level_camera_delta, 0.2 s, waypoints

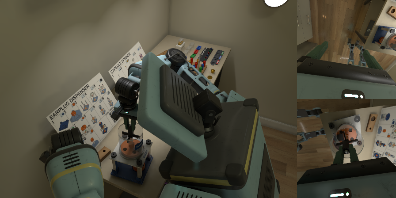R -73 764 748, 2 100 1, -94 1 33, 18. L -199 692 416, 0 100 1, 42 -1 91, 110. Base. Camera 1048, 0 63 78, 100 -1 0

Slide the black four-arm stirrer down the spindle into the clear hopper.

R500519500500500500492 L500500500 B500500500
